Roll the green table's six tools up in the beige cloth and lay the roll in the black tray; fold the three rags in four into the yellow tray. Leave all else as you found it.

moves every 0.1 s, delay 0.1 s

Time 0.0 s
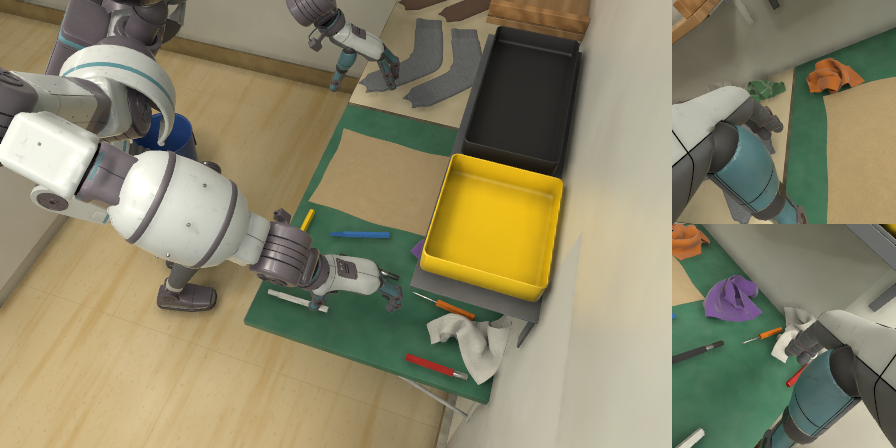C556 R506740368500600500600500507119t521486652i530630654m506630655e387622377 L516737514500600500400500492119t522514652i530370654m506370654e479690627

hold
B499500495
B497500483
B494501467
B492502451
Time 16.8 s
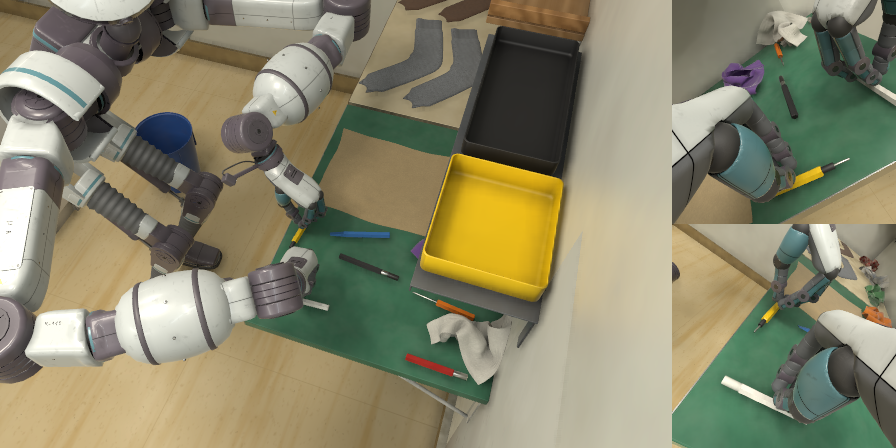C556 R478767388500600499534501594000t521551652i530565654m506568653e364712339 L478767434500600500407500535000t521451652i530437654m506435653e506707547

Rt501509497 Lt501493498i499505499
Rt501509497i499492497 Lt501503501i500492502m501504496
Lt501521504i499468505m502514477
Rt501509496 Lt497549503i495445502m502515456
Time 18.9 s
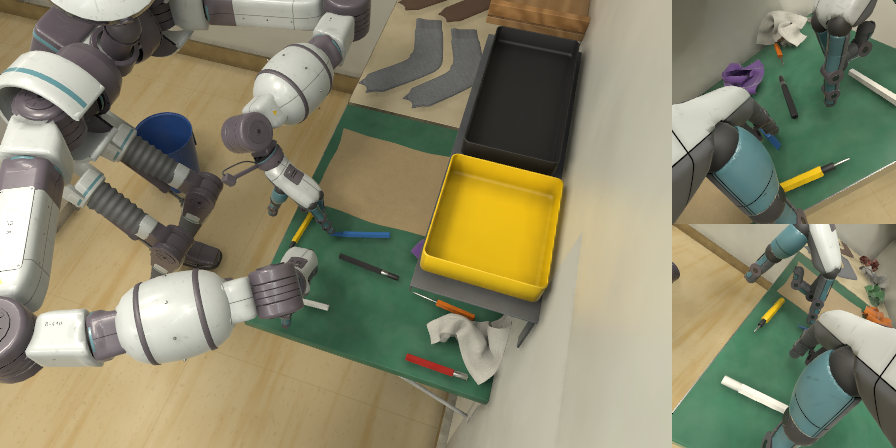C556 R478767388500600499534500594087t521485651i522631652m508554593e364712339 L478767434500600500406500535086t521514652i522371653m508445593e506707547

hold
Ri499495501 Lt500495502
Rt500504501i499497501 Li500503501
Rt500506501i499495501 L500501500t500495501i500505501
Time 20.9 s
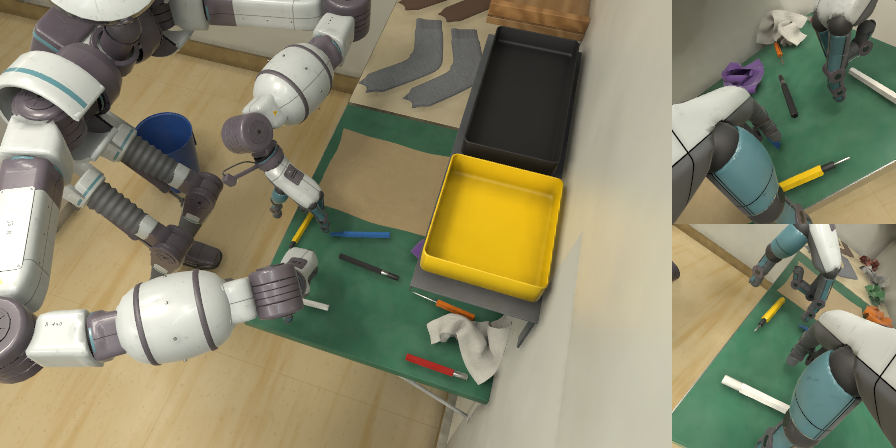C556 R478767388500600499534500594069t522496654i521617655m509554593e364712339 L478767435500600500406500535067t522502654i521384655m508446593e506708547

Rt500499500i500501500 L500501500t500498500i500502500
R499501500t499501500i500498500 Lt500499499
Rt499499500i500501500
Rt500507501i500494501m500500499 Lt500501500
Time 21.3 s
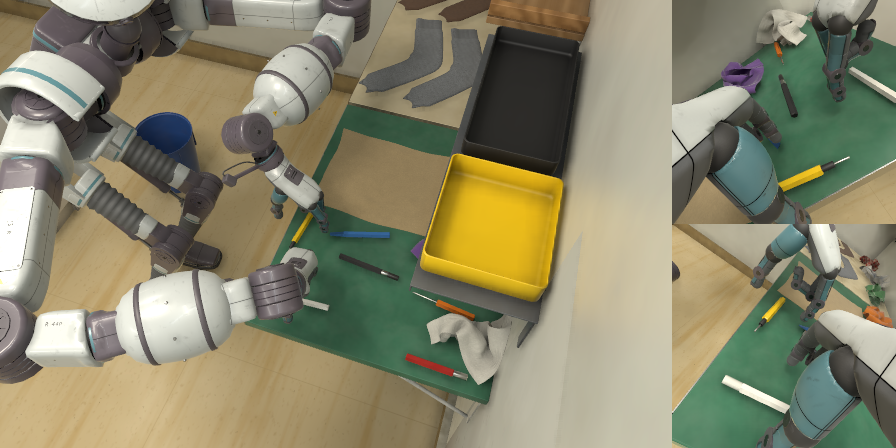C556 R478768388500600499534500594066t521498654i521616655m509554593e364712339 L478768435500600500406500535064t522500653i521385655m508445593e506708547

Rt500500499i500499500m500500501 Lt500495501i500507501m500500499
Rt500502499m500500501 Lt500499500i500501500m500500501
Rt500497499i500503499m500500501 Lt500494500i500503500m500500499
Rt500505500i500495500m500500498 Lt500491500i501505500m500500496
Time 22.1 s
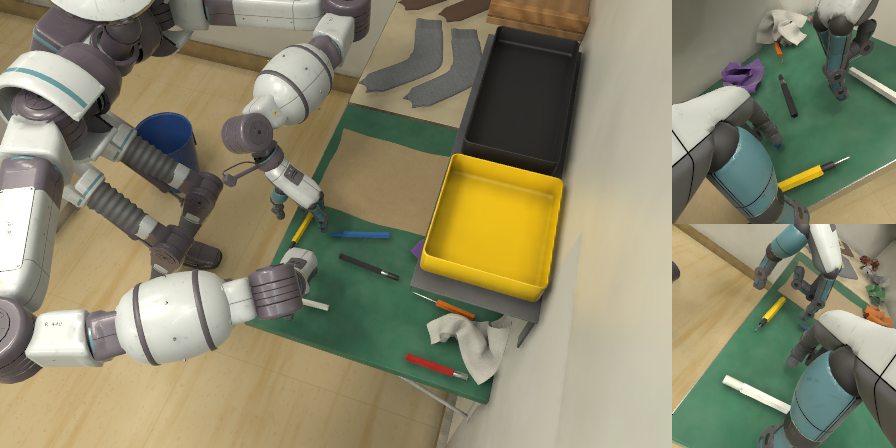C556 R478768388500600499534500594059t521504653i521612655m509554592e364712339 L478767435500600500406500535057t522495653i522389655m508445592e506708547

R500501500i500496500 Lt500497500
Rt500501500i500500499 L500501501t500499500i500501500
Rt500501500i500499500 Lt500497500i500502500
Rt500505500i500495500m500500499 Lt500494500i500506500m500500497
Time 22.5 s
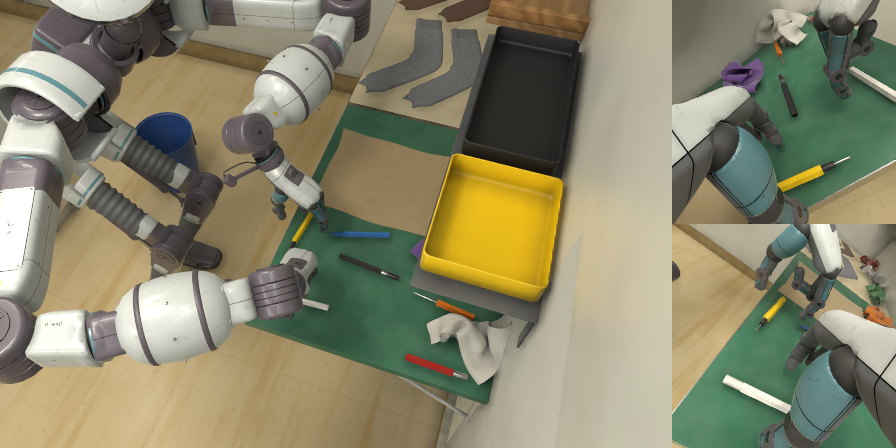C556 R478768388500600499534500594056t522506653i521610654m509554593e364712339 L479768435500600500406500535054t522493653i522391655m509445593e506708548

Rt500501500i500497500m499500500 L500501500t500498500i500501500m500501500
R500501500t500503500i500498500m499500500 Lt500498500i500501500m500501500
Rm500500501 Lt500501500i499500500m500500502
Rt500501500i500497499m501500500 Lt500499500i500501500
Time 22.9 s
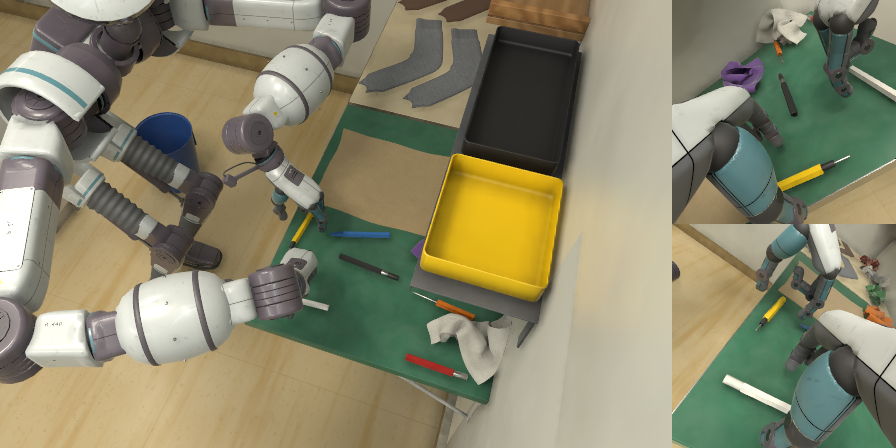C556 R478768388500600499534500594051t522509653i521607654m508554593e364712339 L479768435500600500406500535050t522490653i521393655m509446593e506708548

Rt500503499 Lt500498499i500504499
Rt500504500i500496500 Lt500496500i501503500m500500499
R500501500t500501500i500499500 Lt500499500i500501500m500500499
Rt500501499i500499498 L500501500t500499500i500502500
Rt500503496i500499498 Lt500495500i500506500m500500499
Rt500505500i500496500m500500499 Lt500500499i500502496m500500501
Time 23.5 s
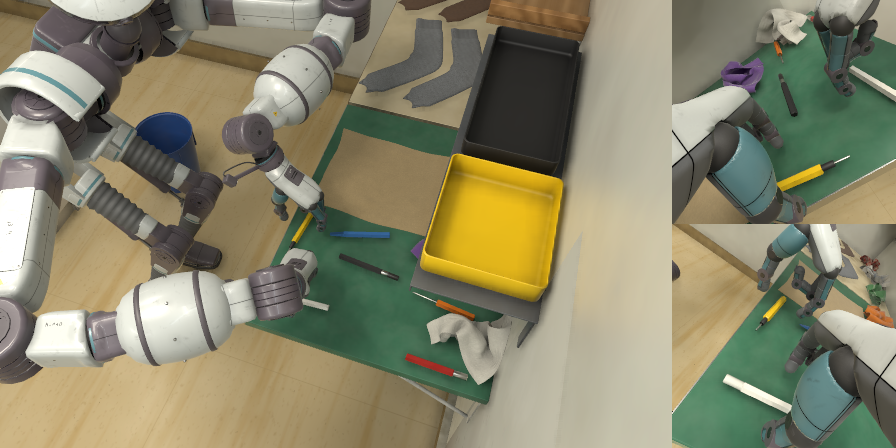C556 R478768388500600499534500594046t522512652i521602653m509554593e364712339 L479768435500600500407500535045t522487653i522397654m509446592e506708548

Rt500500499i500499497m499500500 Lt500498497i500500499
Rt500501500i500499500 Lt500496500i500503500m500500499
Rt500504501i500496499m500500498 Lt500502499i500500497m500500501
Rt500498501i500501499m500500501 Lt500500499i500501499m500500499
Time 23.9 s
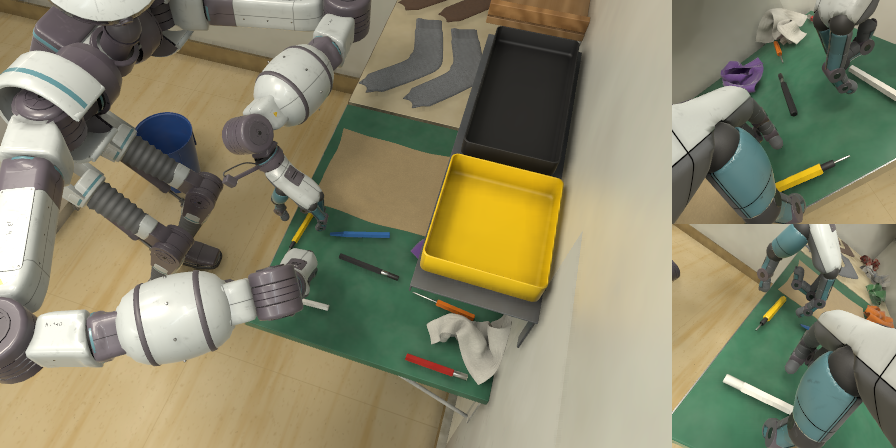C556 R478768388500600499534500594042t522515651i521600651m508554593e364712339 L479768435500600500407500535040t522483652i522400653m509446592e506708548

Rt500500497i500501499 Lt500497501i500503499m500500498
Rt500502500i500499500m501500500 Lt500503501i500498499m500500501
Rt500509500i501492500m500499496 Lt500501498i500498499m500500501
Rt500498500i500501499m501500500 Lt500499501i500501500m500500501
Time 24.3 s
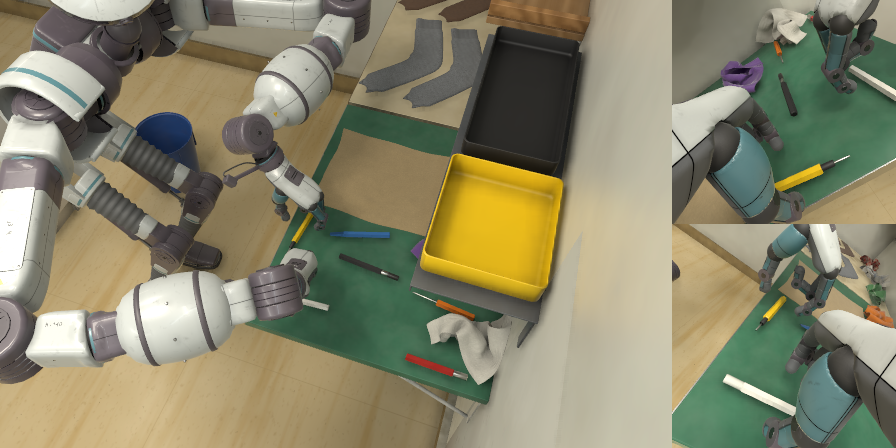C556 R478768388500600499534500594039t522517651i521599651m509554592e364712339 L479768435500600500407500535040t522484652i522402651m509446592e506708548

Rt499497497m500500501 Lt500491500i501508500m500501496
Rt499494498i500506498 Lt499503501i500499499m500500501
Rt500499495i501500495 L501501500t500502495i501499494m500500501
R500501500t501502497i500499500 Lt500503492
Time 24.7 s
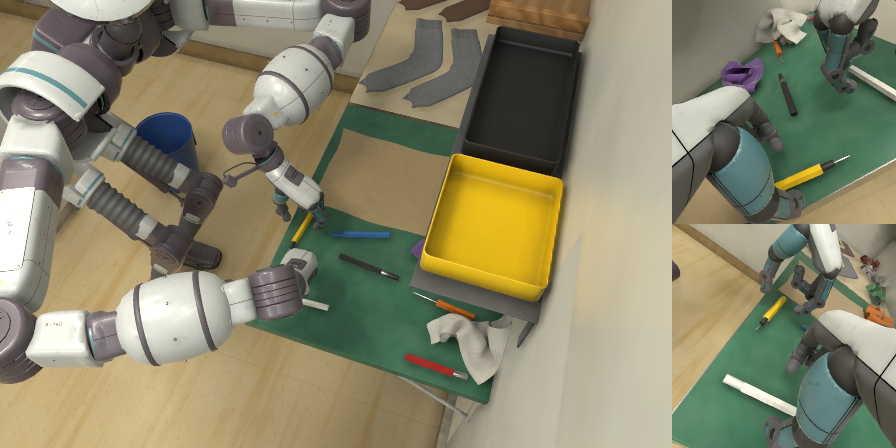C556 R478768388500600499534500594041t521515649i522600649m509554592e364712339 L479768435500600500407500535037t522482652i522403650m509446592e506709548

Rt501506497i500495500m500500499
Rt500502496i500498497m500500501 Lt500499498i499500500
Rt501502495i501499497 Lt500495499i500505499m500500498
Rt500501499i500499500m500500499 L500501501t501497494i500502496m500499500
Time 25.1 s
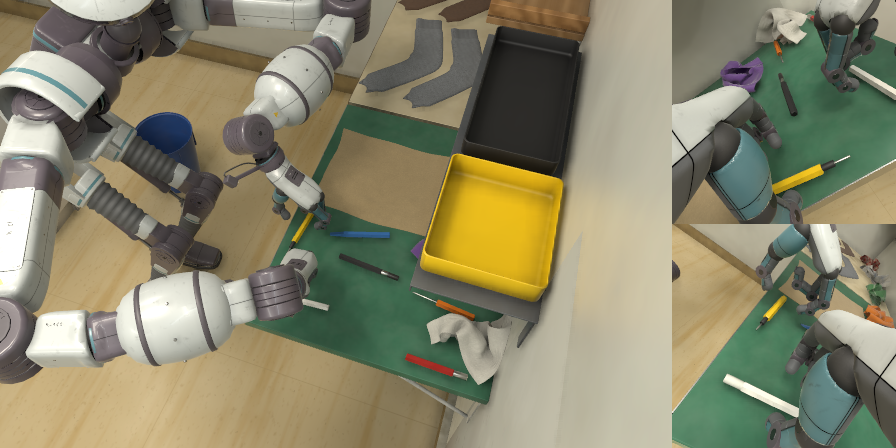C556 R478769388500600499534500594035t522520645i522596646m509554593e364712339 L479769435500600500407500535039t522483645i522402646m509446593e506709548

R499501500t500500497i500501497m499500500 Lt500497498i500502500m500500499
Rt499500500i500499499 Lt500495498i500504500m500500497
Rt500504499i500496498m500500498 Lt500500497i500499497m500500501
Rt501500497i501500497m500500501 Lt501498498i501502498m500500501
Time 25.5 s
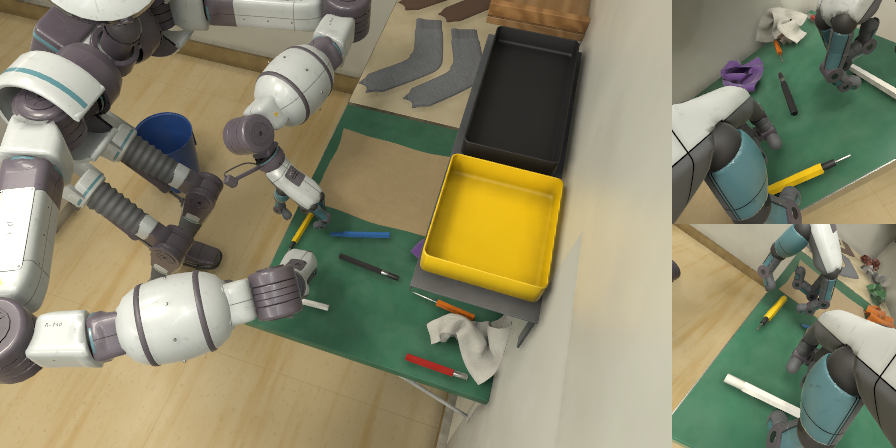C556 R477769388500600499534500594034t522520642i523596644m508554593e364712339 L479769435500600500407500535031t522477642i523407645m509446590e506709548

Rt501502499i500499499m501500500 Lt501496498i501504498m500500498
Rt501504499i501496499m500500498 Lt501502499i500498499m500500501
Rt500498499i500501499m500500501
Rt500498498m500500501
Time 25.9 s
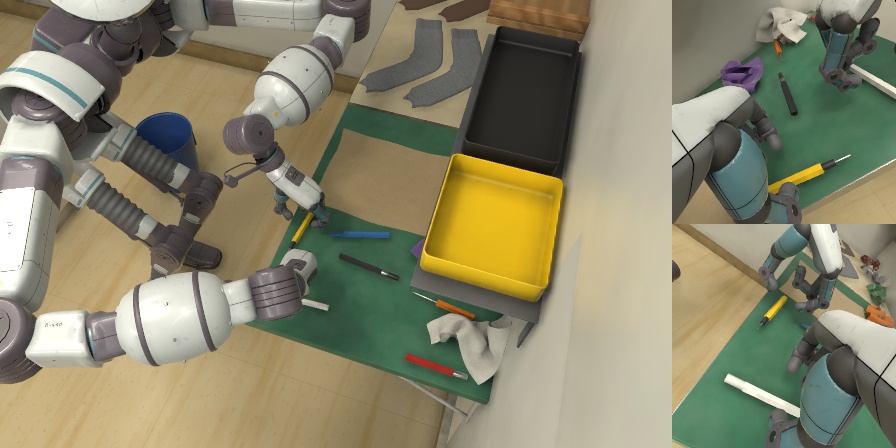C556 R477769388500600499534500594029t523524641i523593643m509554591e364712339 L479769435500600500406500535029t523476639i524407641m509446591e506709548

Rt500499495i500502496 Lt500500497i500499499
Rt500501500i500499500m500500499 Lt500497499i500503499m500500499
Rt500500499i500500499m500501500 Lt501498496i501502496m500500501
Rt501500500i500500499m500501500 Lt500498500i500502499m500500499
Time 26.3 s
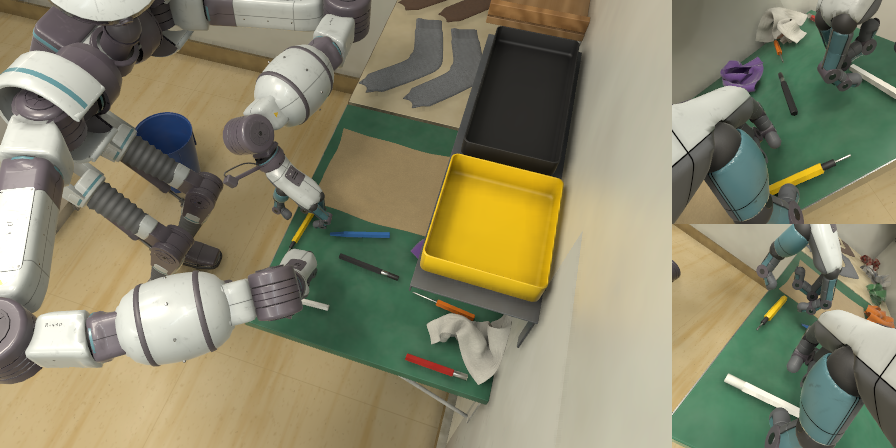C556 R477769388500600499534500594031t523522638i523594640m509554592e364712339 L479769435500600500407500535031t524477637i524406640m509446592e506709548

Rt501504499i501496498m500500499 Lt500502499i500499499m500500501
Rt500500499i500500499m500500501 Lt500500501i500501500m500500499
Rt500501500i500499500m500499500 Lt500497500i500504499m500500498
Rt500502499i500498499m500500498 Lt501499497i501501497m500500501
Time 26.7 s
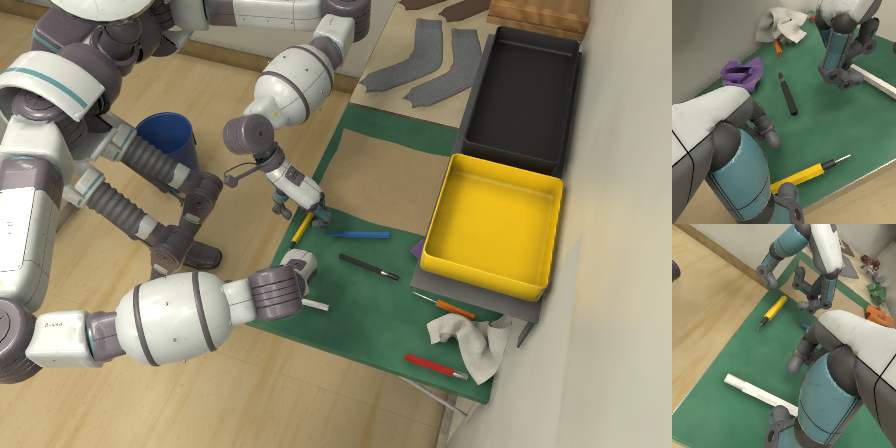C556 R477769388500600499534500594030t524523637i524593639m509554593e364712339 L479769435500600500407500535030t524477637i524408638m509446592e506709548

Rt501500496i501499496m500500501 Lt500500499i500499500m500500501
R500501500t500499500i500501500m500500501 L500501500t500499499i500501500m500500499
Rt500502499i500499499m500500499 Lt500500499i500501499m500500501
Rt500501499i500499499m500500501 Lt500499500i500501499m500500499
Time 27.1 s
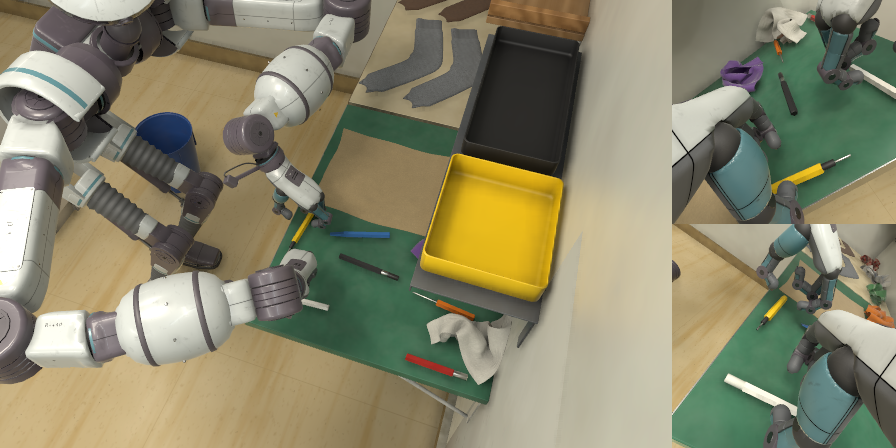C556 R477769388500600499534500594028t524525636i524592637m509554592e364713339 L479769435500600500407500535027t524475634i524409636m509446592e506709548

Rt500501499i500499499m500500499 Lt500497499i500503498m500500498
Rt500503499i500497499m500500498 Lt500499499i500500499m500500501
Rt500500499i500500499m500500501 Lm500500501
Ri500500499m500500501
hold
Rt500501500i500499500 Lt500499500i500501500
Rt500501500
Rt501504499i501496499m500500498 Lt500496499i500504499m500500498
Rt500502500i500498500m500500501 Lt500498500i500502500m500500501
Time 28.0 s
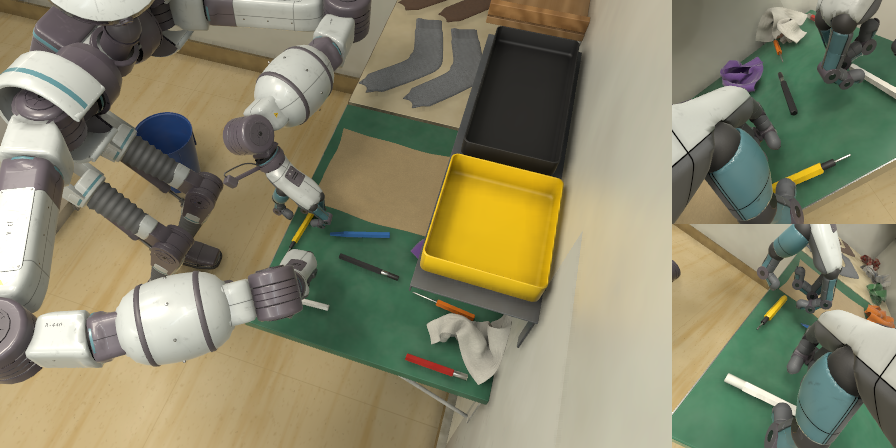C556 R477769388500600499534500594025t524527633i525589635m509554593e364713339 L479769435500600500407500535025t524473633i525410635m509446593e506709548

Rt500503499i500498499m500500499 Lt500498499i500502499m500500499
Rt500499500i500500501m500500501 Lt500501500i500500501m500500501
R500501500t500502500i500498500 L500501500t500498500i500502500
Rt500501500 Lt500499500
Rt500499500i500499500 Lt500501500i500501500
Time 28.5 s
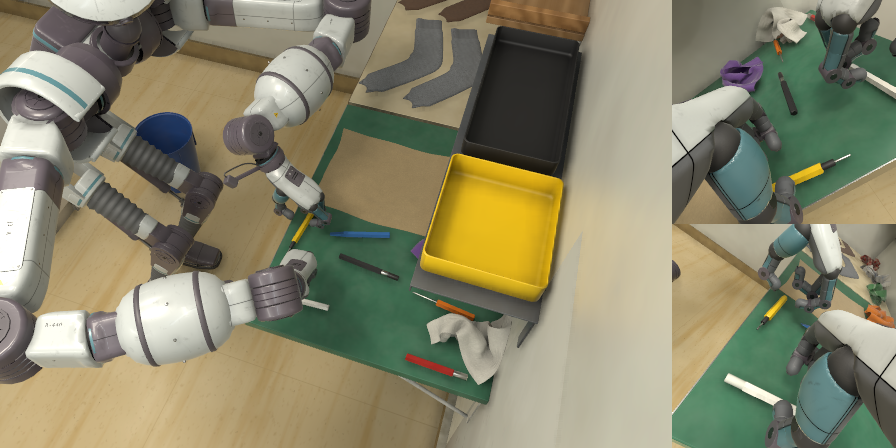C556 R477769388500600499534500594021t524529633i525587635m509554593e364713339 L479769435500600500407500535021t524471633i525413635m509446593e506709548

Rt500500501 Lt500500501
Rt500502499i500497499m500500499 Lt500498500i500503500m500500499
Rt500500501i500499500m500500501 Lt500500501i500501500m500500501
Rt500503500i500497501 Lt500497500i500503500m500500501
Rt500501500i500499500m500500501 Lt500499500i500501500m500500501
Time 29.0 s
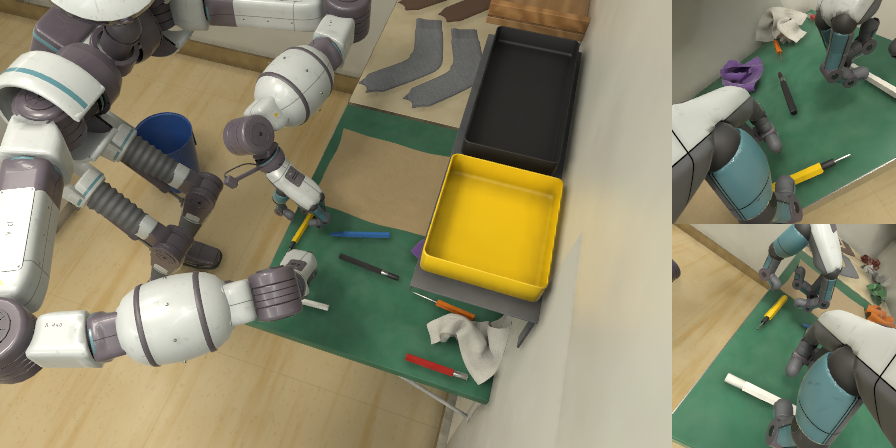C556 R477769388500600499534500594018t524531634i525584635m509554593e364713339 L479769435500600500407500535018t524469634i525416635m509446593e506709548

Rt501505499i501496499m500500497 Lt500495499i500504499m500500497
Rt500501500i500499500m500500499 Lt500499499i500501500m500500499
Ri500499500 Li500501500
Rt500503499i500496499m500500498 Lt500497499i500503499m500500499
Rt500501500i500501500m500500501 Lt500499501i500500501m500500501
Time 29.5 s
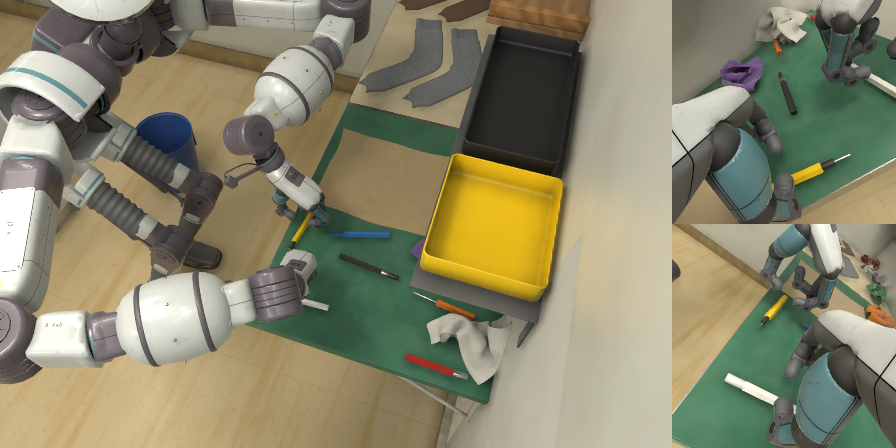C556 R477769388500600499534500594014t524533633i526581635m509554592e364713339 L479769435500600500407500535015t524467633i526418635m509446592e506709548

Li500499501
Lt500501501
Li500499500
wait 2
R500503500 L500503501
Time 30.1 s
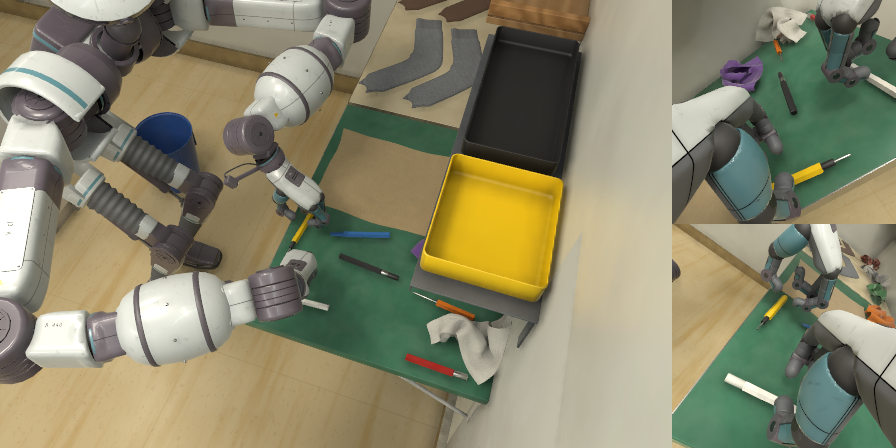C556 R477769388500600499534500594014t524534633i526583635m509554593e364713339 L479769435500600500407500535014t524466633i526417635m509446593e506709548

R501506500 L500506502
R501509499 L499509502
R502510499 L499510502
R501511499 L499511502
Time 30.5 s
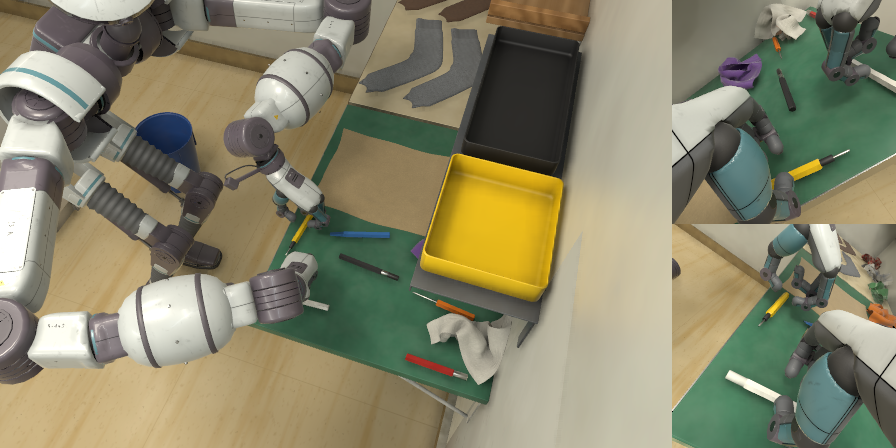C556 R478773388500600499534501594014t524534633i526583635m509554593e364714339 L479773436500600500407500535014t524466633i526417635m509446593e506711549

R501511500 L500511502
R501510500 L500511502e500503501
R501509500 L500509502
R501506500 L500505501
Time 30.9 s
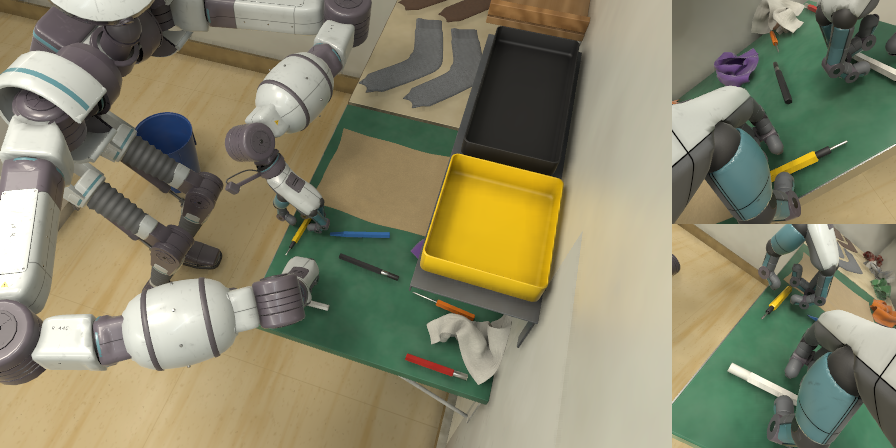C556 R478777388500600499534501594014t524534633i526583635m509554593e365715339 L478777437500600500407500536014t524466633i526417635m509446593e506713549

hold
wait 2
R500500500 L500501500
R500502500 L500502500
R500503500 L500504500
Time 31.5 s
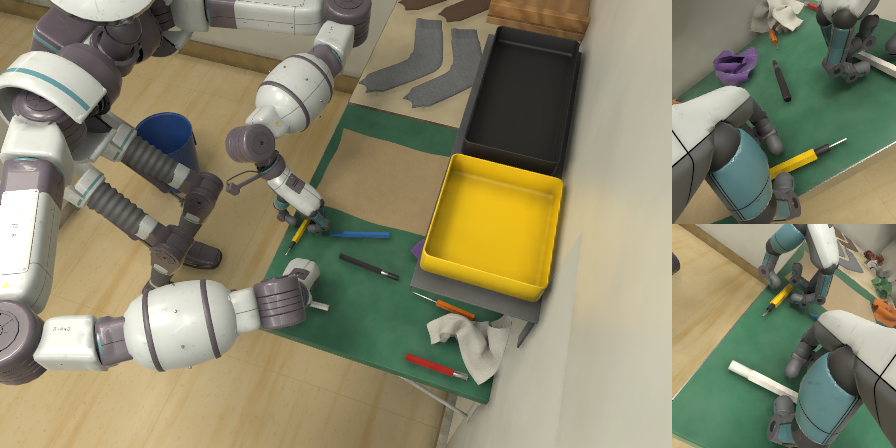C556 R478777388500600499534501594014t524534633i526583635m509554593e365715339 L478778437500600500407500536014t524466633i526417635m509446593e506714549

R500505500 L500505500
R500505500 L500505500
R500505500 L500504500
R500503500 L500503500
